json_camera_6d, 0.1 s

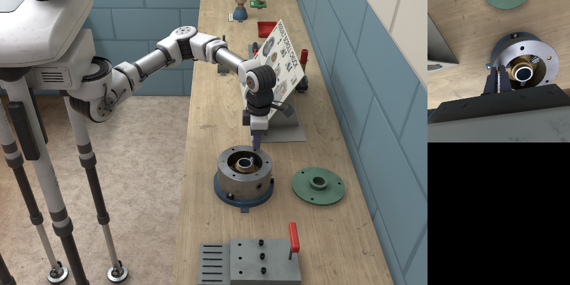R 127 3 1323, 0 77 63, -2 63 -77, 6. Base. Camera 957, 0 -78 -63
{"arm": {"position": [0.127, 0.003, 1.323], "rotation": [1.000, 0.007, -0.015, -0.016, 0.635, -0.773], "gripper": 0.006}, "base": [0.000, 0.000, 0.000]}

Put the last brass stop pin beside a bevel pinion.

{"arm": {"position": [0.127, 0.007, 1.326], "rotation": [1.000, 0.007, -0.015, -0.016, 0.635, -0.772], "gripper": 0.000}, "base": [0.000, 0.000, 0.000]}
